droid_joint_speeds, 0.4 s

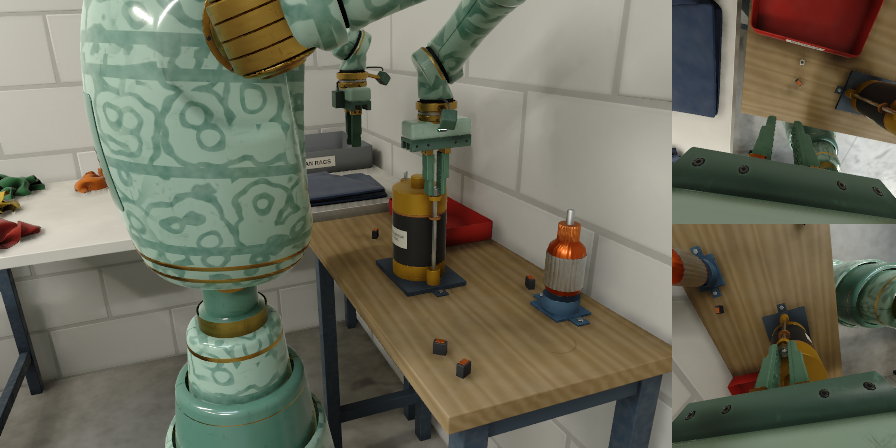R joints 115 16 -125 115 -102 66 -14, 373 -66 979, 0 -1 -100, -100 6 0, 12. L joints 116 61 -122 133 114 -88 93, 343 257 1013, -1 0 -100, -3 -100 0, 23. Torso joints 378. Base. Camera -77 -857 1243, 29 89 -34, 94 -33 -4

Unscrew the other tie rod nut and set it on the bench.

[0.08, -0.04, -0.08, 0.02, 0.09, -0.13, -2.19, 1.00, 0.00, 0.00, 0.00, 0.00, 0.00, 0.00, 0.00, 0.79, 0.000, 0.000, 0.000, 0.000]
